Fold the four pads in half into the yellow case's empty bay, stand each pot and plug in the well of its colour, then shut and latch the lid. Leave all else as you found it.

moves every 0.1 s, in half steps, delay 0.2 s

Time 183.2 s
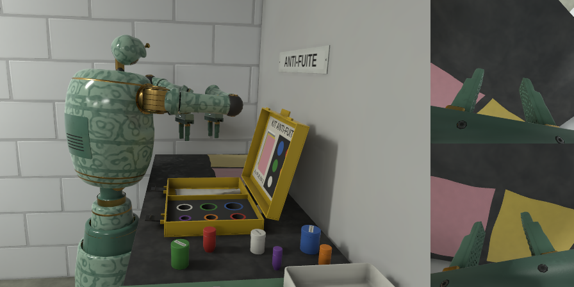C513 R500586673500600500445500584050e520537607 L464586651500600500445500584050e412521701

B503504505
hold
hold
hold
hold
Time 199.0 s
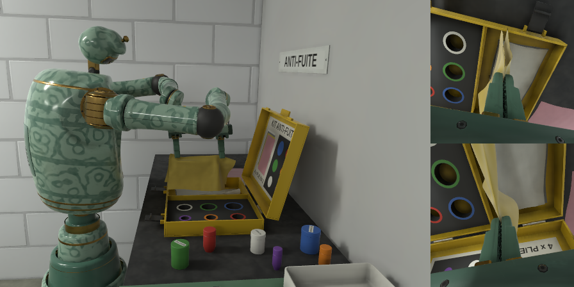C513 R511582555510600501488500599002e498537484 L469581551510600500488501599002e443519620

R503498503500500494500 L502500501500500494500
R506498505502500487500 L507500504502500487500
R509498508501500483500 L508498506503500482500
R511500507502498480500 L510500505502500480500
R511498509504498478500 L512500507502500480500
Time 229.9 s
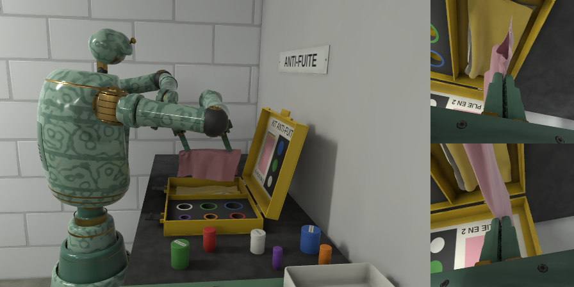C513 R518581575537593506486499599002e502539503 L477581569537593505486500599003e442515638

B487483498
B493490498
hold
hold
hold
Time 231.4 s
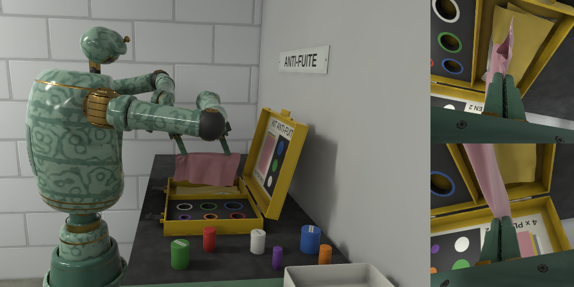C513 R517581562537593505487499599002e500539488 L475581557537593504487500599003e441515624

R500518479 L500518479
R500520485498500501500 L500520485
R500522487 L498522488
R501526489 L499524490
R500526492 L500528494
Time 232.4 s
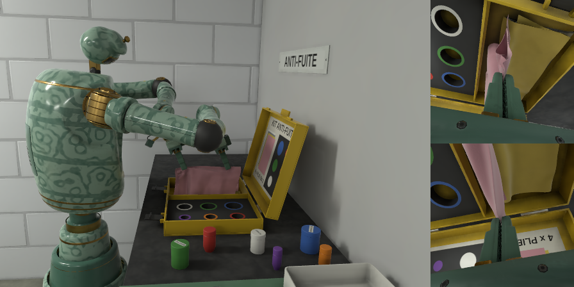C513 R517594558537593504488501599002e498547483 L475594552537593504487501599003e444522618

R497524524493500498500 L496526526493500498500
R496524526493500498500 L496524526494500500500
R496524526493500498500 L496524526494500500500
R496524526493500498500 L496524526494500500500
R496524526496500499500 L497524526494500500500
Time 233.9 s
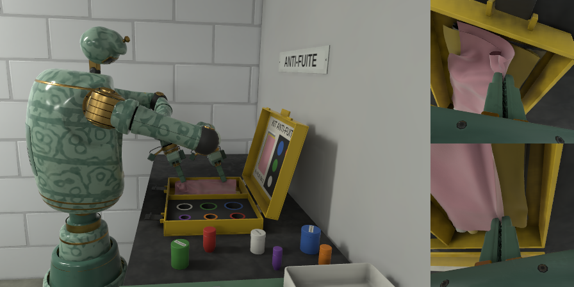C513 R515614577539591490488516598002e495556510 L473613572539592490488516598003e435540643

R496516516 L496516516
R498514513 L496514514
R499508509499500498500 L499508509
L499502502
hold
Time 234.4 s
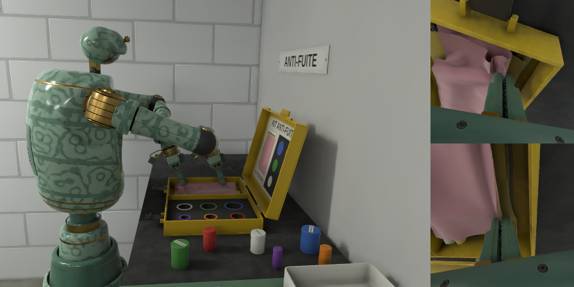C513 R514618582539591489488517598002e493559516 L472618576539592489488517598003e431544648

hold
hold
hold
R500496500500500500520 L499498498498500499519
R500494500 L499496498
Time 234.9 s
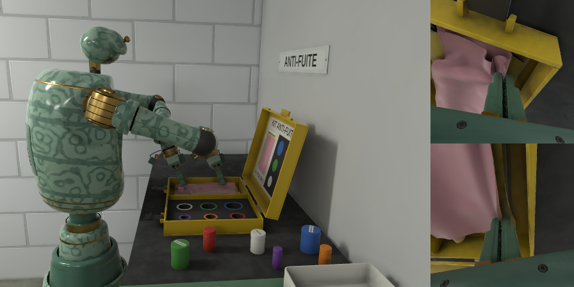C513 R514618582539591489488517598002e493559516 L472618576539592489488517598003e431544648

L498496501500500500500
hold
hold
L500498500
R499492502504500501500 L499492504504500501500
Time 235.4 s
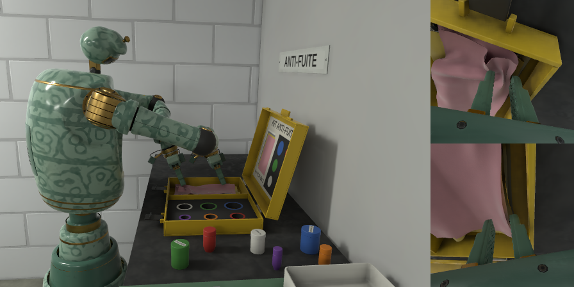C513 R514618582539591489488517598022e493559516 L472618576539591488488518598022e431544648

R498482507509500501500 L498482507509500501500
R499472511513500502500 L499472511513500500500
R498464513516500504512 L499464511515500502513
R497456505516500510500 L499456504516500510500
R500450494514502517527 L501448496514500517528
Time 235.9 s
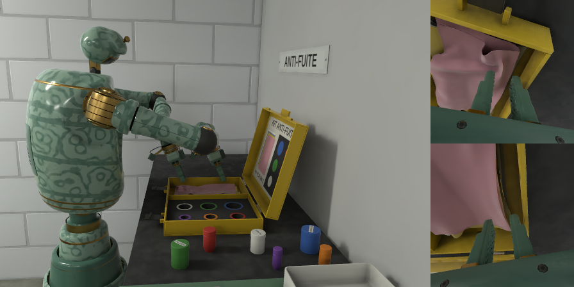C513 R514613584538592496488510599022e494558515 L472613578538592495488511599022e432540647

R501442483507502523500 L501440483509500522500
R501434477502500527517 L501434477502500527516
R501432468499500530500 L501430468499500530500
R499434463495500531512 L498432461497500530513
R500440458496500528500 L497440457496500528500
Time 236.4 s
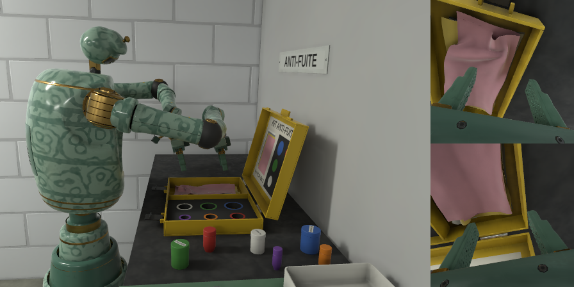C513 R514598580520598503488500599068e498550508 L472598575520598502487501599067e437525640

R498452461497500524500 L498450461497500524500
R499472475496500516500 L499472475498500513500
L498490492499500504500
hold
hold
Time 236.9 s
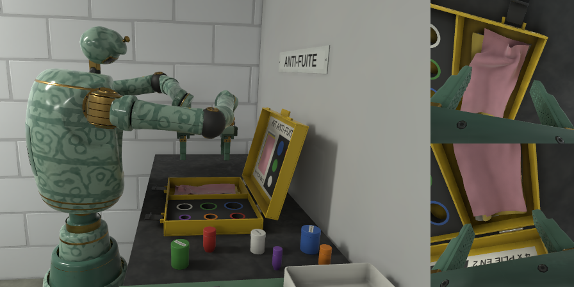C513 R514586572500600500487500599080e500540502 L472585566500600499487501599080e440517630

hold
hold
hold
R499500498
hold
hold
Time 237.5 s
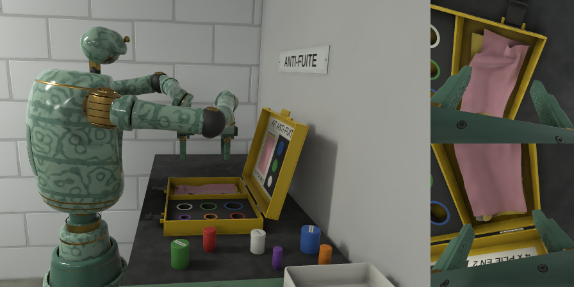C513 R514586572500600500487500599080e500540502 L472585567500600499487501599080e440517630

hold
R498502499500492500500 L486498515
R495506497500482500500 L474496531500498500500
R496508499500478500500e498520499 L468496539500496500500
R496508499500476500500 L466496540500496500500
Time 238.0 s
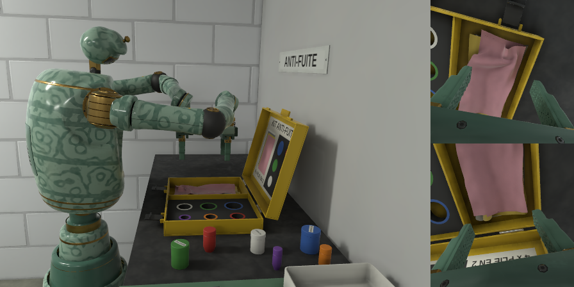C513 R514586571500600500483500599080e500540502 L470585569500600500487500599080e439516632

R495510497500474500500 L466496540501496502500e479498542
R495510497502474499500 L467496542501496502500
R495510497500474500500 L464496545500496500500
R495512497500472500500 L462496547500496500500
R494512500500470500500 L461496552501494502500
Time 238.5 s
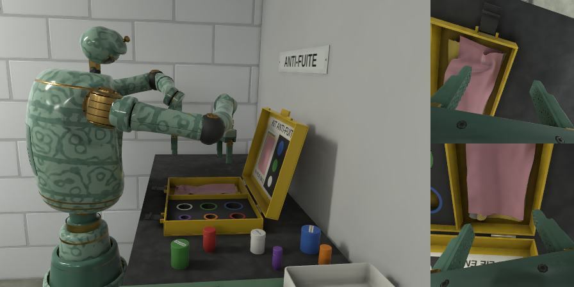C513 R513589571500600500460500592080e499545501 L461584580501600499483501599080e433515644

R494512500500468500500 L460496554502494501500
R493514498500466500500 L459496557502494501500
R493514498500466500500 L458496561501494502500
R493516498500466500500 L459496563501494502500
R491518499500464500500e494526502 L461498564501494502500e439508554
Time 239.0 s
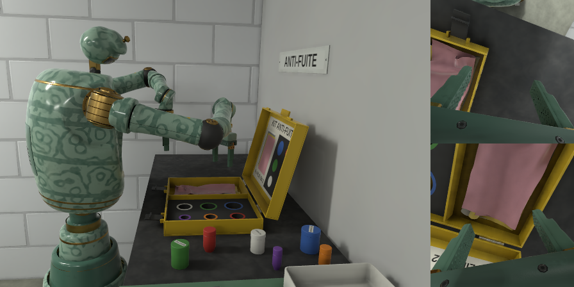C513 R512593570500600500434500576080e498549500 L450583595501600500478500598080e422512657

R491518499500464500500e492528502 L462500566501494502500
R494518500500464500500 L464500567502494501500
R494520500500464500500 L464498567502492499500
R493522498500466500500 L466498565500490500500
R494522500500466500500 L467500564501490502500
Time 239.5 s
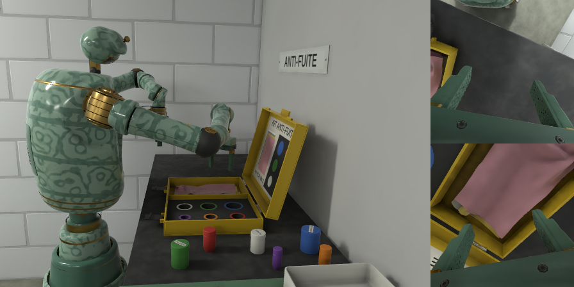C513 R510599570500600501411500546080e496557500 L439583614501600500471500596080e400514674

R496524499500468500500 L469500562501490502500
R496526499500470500500 L470498557501490502500
R495526497500470500500 L471498555502490501500
R496528499500472500500 L474500552502492501500
R498528499499474498500e487530504 L476500551500492500500
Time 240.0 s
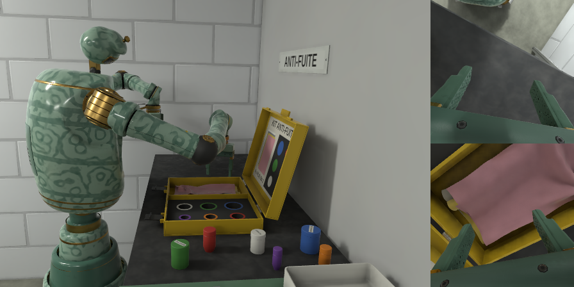C513 R509606570499600501401499517080e494563500 L430583631500600500462500593080e379517681

R498530499499476498500 L477500549500492500500
R496530501500476500500 L476500545502494501500
R496528499500478500500 L477498542502494501500
R498526499500480500500 L481498539500494500500
R498516499500488500500 L489500524500496500500
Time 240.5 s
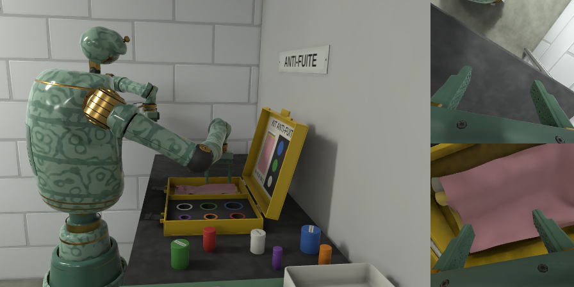C513 R508613570500600500400500495080e491569501 L424583642500600500457500590080e366521683

hold
hold
hold
hold
hold
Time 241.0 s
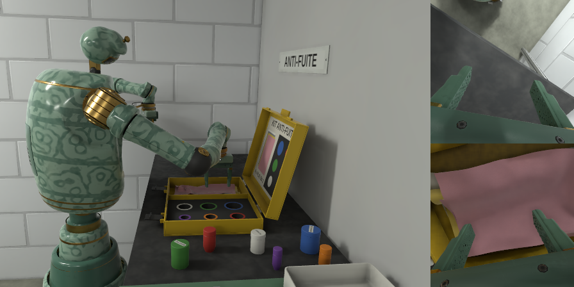C513 R508616570500600500401500488080e490571501 L422583647500600500455500589080e359523683

hold
R501498502
hold
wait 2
R499502498
R498506499
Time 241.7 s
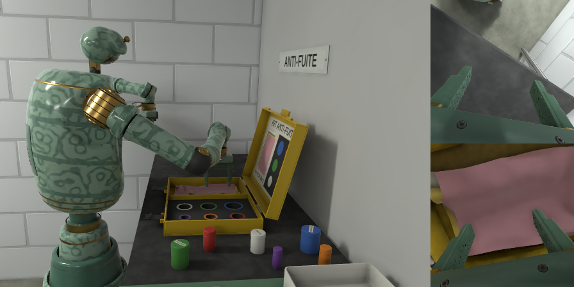C513 R508616570500600500401500488080e490571501 L422583647500600500455500589080e360523683

R498510501
R500510500
R500510500
R499508498
R499506498
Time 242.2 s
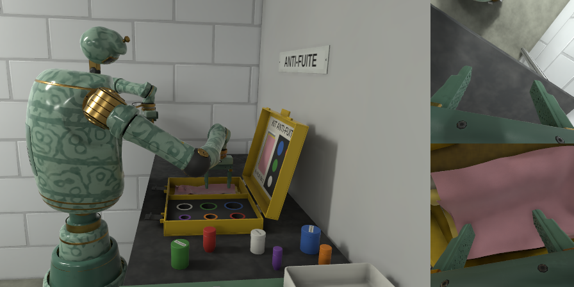C513 R508618570500600500401500488080e489572501 L422583647500600500455500589080e360523683

R500506500
R498506501
R498506501
R500506500
R499506498
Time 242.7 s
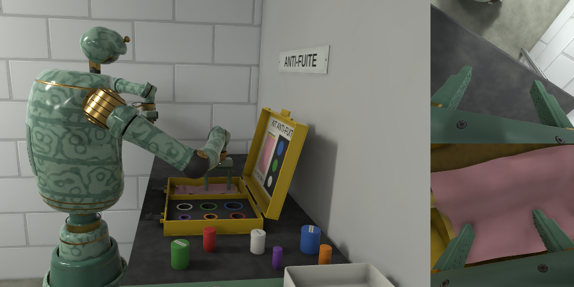C513 R508620570500600500401500488080e488573501 L422583647500600500455500589080e360523683

R499506498
R500506500
R498506501
R498506499
R499504498
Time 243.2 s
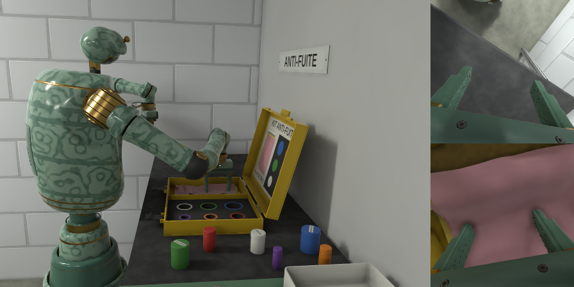C513 R508622570500600500401500488080e488574501 L422583647500600500455500589080e360523683

R500498500
hold
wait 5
R498500501
R499500504
R498502507
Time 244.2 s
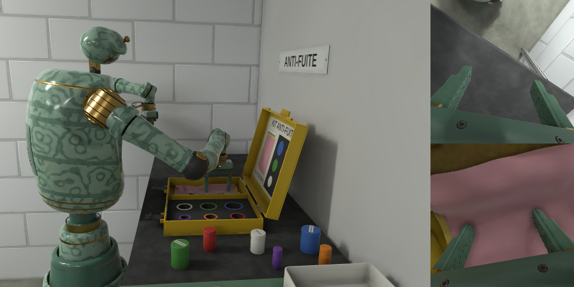C513 R508622570500600500401500488080e488575501 L422583647500600500455500589080e360523683

R499500509
R499500509
R498500507
R498500507
R499500509
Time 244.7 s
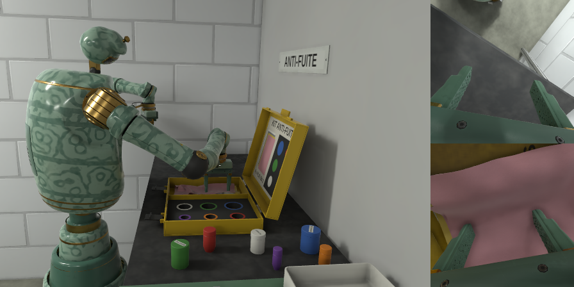C513 R508623572500600500401500488080e487574503 L422583647500600500455500589080e360523683

hold
hold
hold
R500476500
R500454500
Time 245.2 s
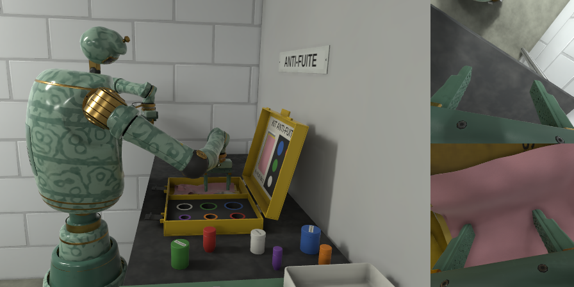C513 R507623573500600500401500488080e487574504 L422583647500600500455500589080e360523683

R501450498500504500500
R499458498500510500500
R497462497500518500500
R496464495500524500500
R496464493500526500500
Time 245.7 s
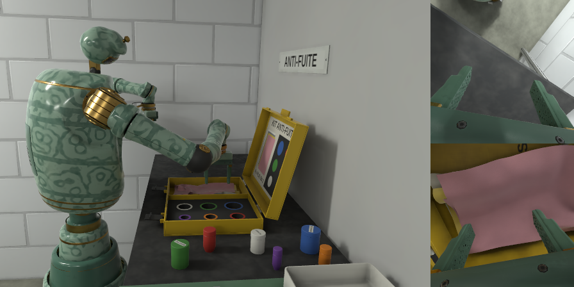C513 R507612573500600500400500493080e491568503 L422583647500600500455500589080e360523683

R493464492500528500500
R491466490500530500500
R488468489500532500500
R486468488500532500500
R487468485500534500500
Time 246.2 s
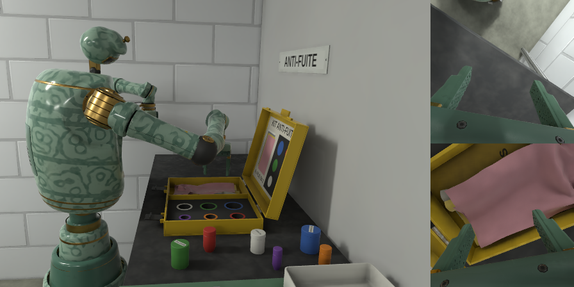C513 R506603571501600501401501517080e495561501 L422583647500600500455500589080e360523683

R485472484501534502500e508476485
R485474484499536502500e506480486
R485474484500536500500e508472485
R485474484500536500500e507468483
R482474482500536500500e507470483
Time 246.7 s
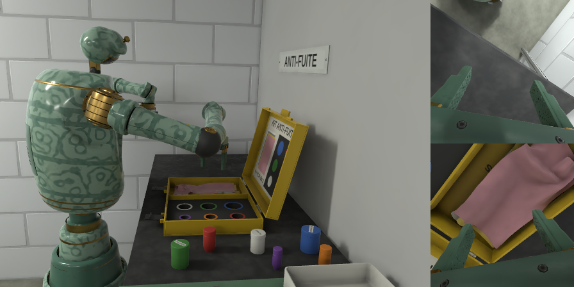C513 R502596567500600500412500548080e497554497 L422583647500600500455500589080e360523683

R481476481500536500500e505472482
R480478481501536502500
R480478481501534502500
R478482482498532501500
R480482481500532500500
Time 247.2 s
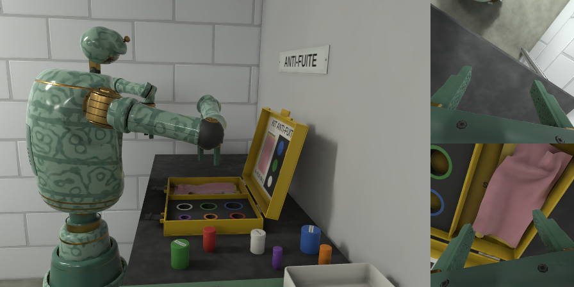C513 R497588562500600501437500577080e499545490 L422583647500600500455500589080e360523683

R480484481500530500500
R480486481500528500500
R480488483500526500500
R482488482501526502500
R482490482501526502500
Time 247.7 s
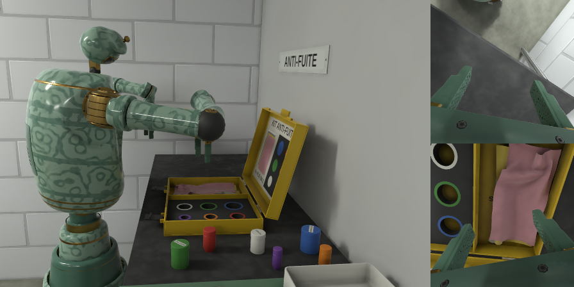C513 R491584557501600500461500592080e499538486 L422583647500600500455500589080e360523683

R482492482500524500500e498492488
R480494483500522500500
R483494484500520500500
R489496491498512501500
hold
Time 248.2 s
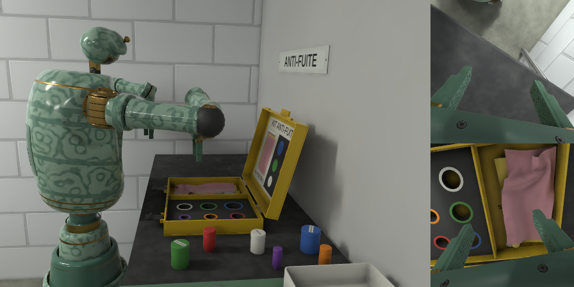C513 R487582553500600501482500598080e499536482 L422583647500600500455500589080e360523683

hold
hold
B500499499
B500493493
B499483482
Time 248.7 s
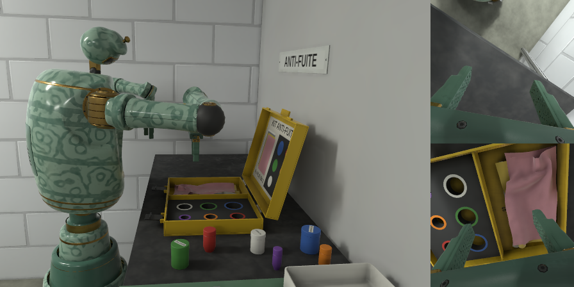C513 R485582552500600500487500599080e499534481 L422583647500600500455500589080e360523682

B498471470
B497461460
B496454453
B495450448
B495450448
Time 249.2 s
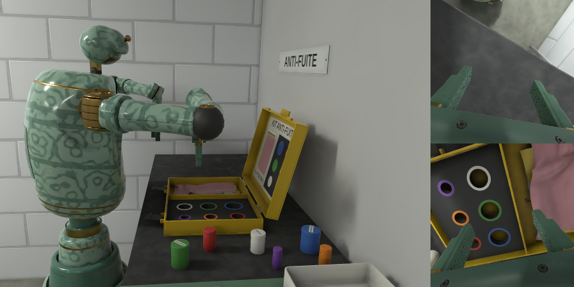C513 R491582527500600499497501600080e497534451 L438583628500600500464500593080e383523668

B496453451
B497458457
B498467466
B499479478
R497498505 B499491490
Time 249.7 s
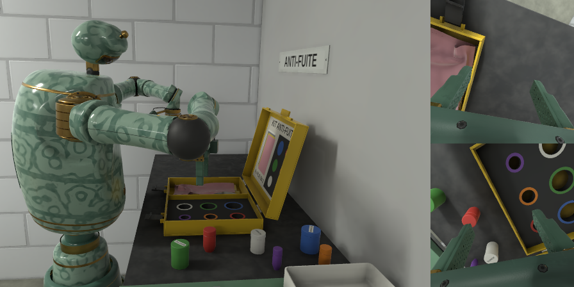C513 R495582487500600500514500599080e489535416 L460583595500600500480500598080e409523647

hold
hold
hold
hold
hold
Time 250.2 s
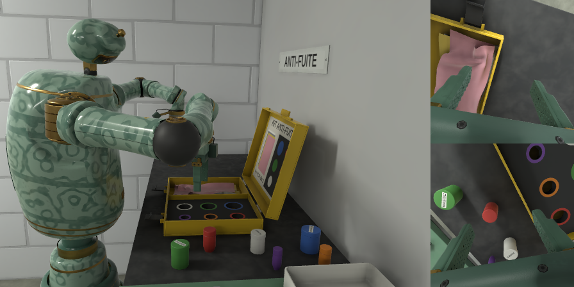C513 R494582478500600500518500598080e486535406 L463583588500600500484500599080e415523641

hold
hold
hold
hold
R509512481500490500494
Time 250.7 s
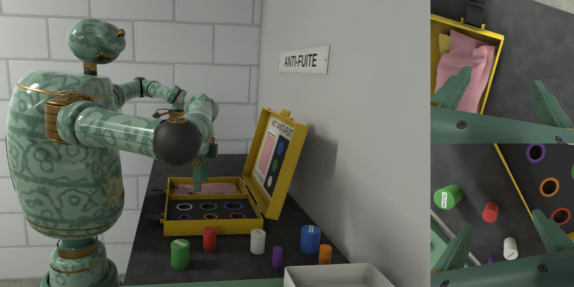C513 R494582477500600500518500598080e486535406 L464583587500600500484500599080e415523641

R520528463500480500486
R524542455500474500500
R521552460500472500495
R516560470500474500500
R509566481500480500500
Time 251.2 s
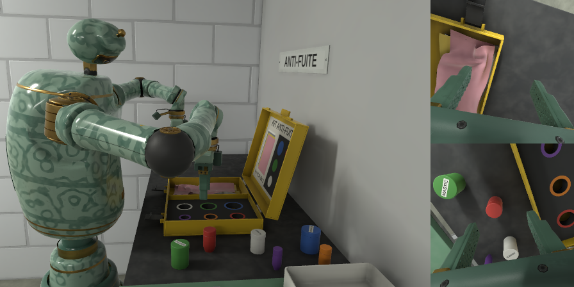C513 R498588471500600500505500600066e482540401 L464583587500600500484500599080e415523641

R503564491500486500500
R501558496500490500500
R499534498
R499510498501500498497
hold
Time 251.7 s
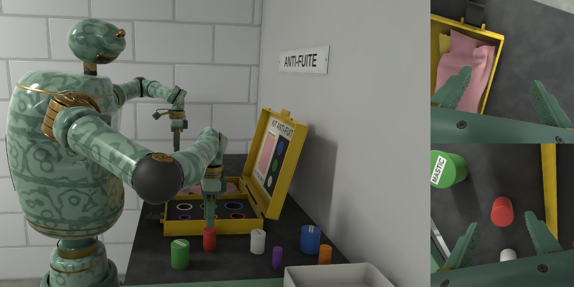C513 R501605466499600500488500599061e477551398 L464583587500600500484500599080e415523641

R498500501500500500500
hold
hold
R500498500
hold
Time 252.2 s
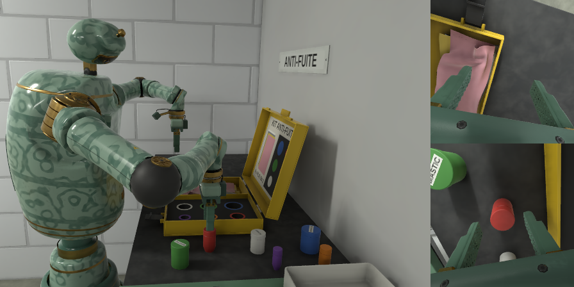C513 R501606466500600500487500599058e477552398 L464583587500600500484500599080e415523641

hold
R500512500
R500526500e494522502
R500532500e492526502
R502530499
R502530499
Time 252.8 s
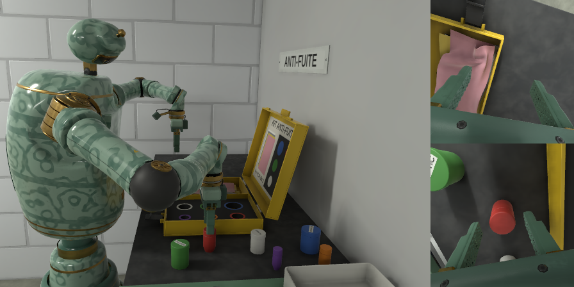C513 R501610466500600500487500599058e476554398 L463583587500600500484500599080e415523641

R499528498
R500518500
hold
hold
hold
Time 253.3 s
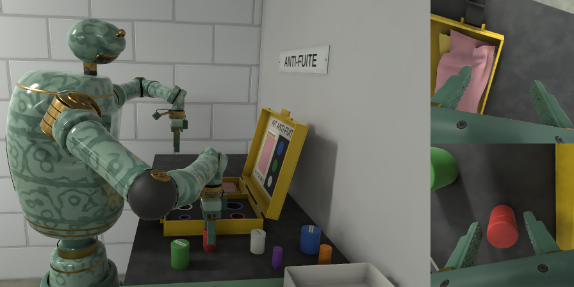C513 R502617466500600500487500599058e475559399 L464583587500600500484500599080e415523641

R499498498500500500496
hold
R498498501500500500496
hold
R500500500500500500496
hold
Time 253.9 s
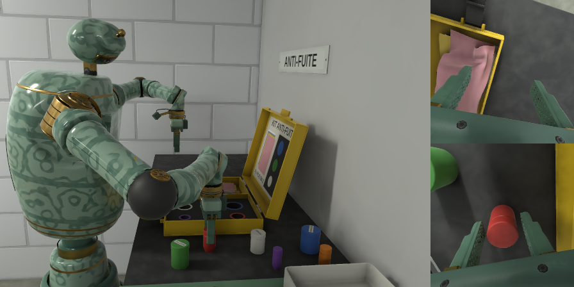C513 R501616466500600500487500599049e475558399 L464583587500600500484500599080e415523641

R500500500500500500496
hold
R498498501500500500496
hold
R499500498500500500496
